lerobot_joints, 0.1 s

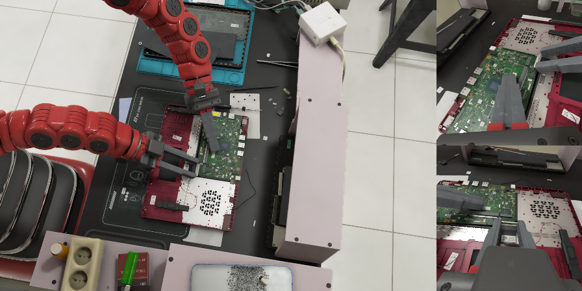R joints -11 3 -23 21 -65 -14 24, 641 55 24, 82 0 -57, 0 -100 0, 26. L joints 45 27 -17 -10 69 -18 54, 685 119 24, 36 -73 -58, -90 -44 0, 0. Torso joints 666. Camera 771 -306 1047, -7 39 -92, 99 16 -1
{"right_j1.pos": -10.7, "right_j2.pos": 2.8, "right_j3.pos": -23.0, "right_j4.pos": 20.9, "right_j5.pos": -65.0, "right_j6.pos": -13.7, "right_j7.pos": 23.9, "right_grip.pos": 33, "left_j1.pos": 44.6, "left_j2.pos": 27.1, "left_j3.pos": -16.7, "left_j4.pos": -9.9, "left_j5.pos": 68.5, "left_j6.pos": -17.5, "left_j7.pos": 54.1, "left_grip.pos": 0, "t1.pos": 665.8}

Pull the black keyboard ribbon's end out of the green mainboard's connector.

{"right_j1.pos": -11.3, "right_j2.pos": 2.5, "right_j3.pos": -23.3, "right_j4.pos": 21.3, "right_j5.pos": -65.1, "right_j6.pos": -13.7, "right_j7.pos": 23.1, "right_grip.pos": 28, "left_j1.pos": 43.9, "left_j2.pos": 27.0, "left_j3.pos": -16.3, "left_j4.pos": -9.9, "left_j5.pos": 67.9, "left_j6.pos": -17.4, "left_j7.pos": 54.5, "left_grip.pos": 0, "t1.pos": 665.4}
